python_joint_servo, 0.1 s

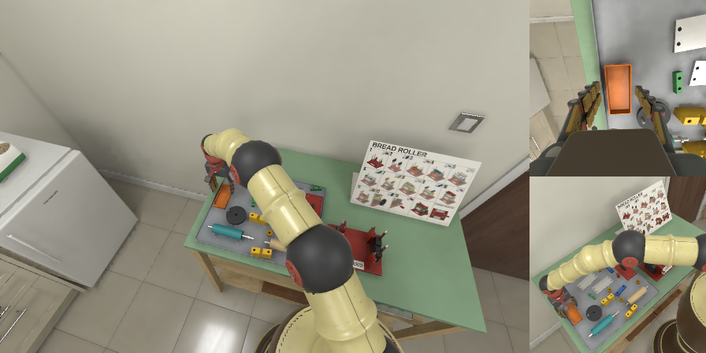R joints -27 54 20 55 -1 51 47, 709 339 58, -1 -1 -100, -34 -94 2, 71. Torso joints 349. Base. Camera 58 194 973, 61 -4 -79, -6 -100 1
arm.servo_j([-0.465, 0.941, 0.355, 0.963, -0.009, 0.888, 0.815])
arm.gripper.move(0.071)
torso.move(0.349)
base.move(0.000, 0.000, 0.000)

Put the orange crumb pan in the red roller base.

arm.servo_j([-0.465, 0.945, 0.361, 0.963, -0.006, 0.869, 0.813])
